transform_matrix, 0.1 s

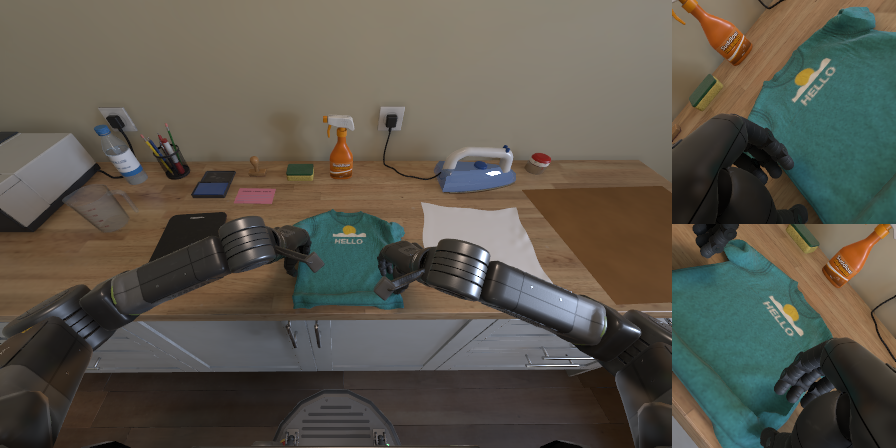R 352 -123 982, 0 0 -100, 95 33 0, 33, tips 15 23 124, 21 70 125, 4 71 125, -13 72 122, -28 73 109. L 396 87 982, 0 0 -100, -95 32 0, 34, tips 15 -22 124, 21 -71 126, 4 -71 125, -13 -71 122, -27 -73 110. Base. Head 0 48. Camera 70 0 1480, 67 0 -74, 0 -100 0
right matrix: -0.326 0.945 0.003 0.352 0.945 0.326 -0.003 -0.123 -0.004 0.001 -1.000 0.982; gripper: 0.033; thumb: 0.015 0.023 0.124; index: 0.021 0.070 0.125; middle: 0.004 0.071 0.125; ring: -0.013 0.072 0.122; little: -0.028 0.073 0.109
left matrix: -0.322 -0.947 -0.001 0.396 -0.947 0.322 0.005 0.087 -0.004 0.003 -1.000 0.982; gripper: 0.034; thumb: 0.015 -0.022 0.124; index: 0.021 -0.071 0.126; middle: 0.004 -0.071 0.125; ring: -0.013 -0.071 0.122; little: -0.027 -0.073 0.110
base: 0.000 0.000 0.000
head: -0.001 0.836

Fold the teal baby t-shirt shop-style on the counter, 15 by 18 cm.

right matrix: -0.439 0.898 0.002 0.353 0.898 0.439 -0.003 -0.112 -0.003 0.001 -1.000 0.988; gripper: 0.032
left matrix: -0.427 -0.904 -0.002 0.419 -0.904 0.427 -0.004 0.087 0.004 0.000 -1.000 0.988; index: 0.021 -0.071 0.125; middle: 0.004 -0.072 0.125
head: -0.004 0.834
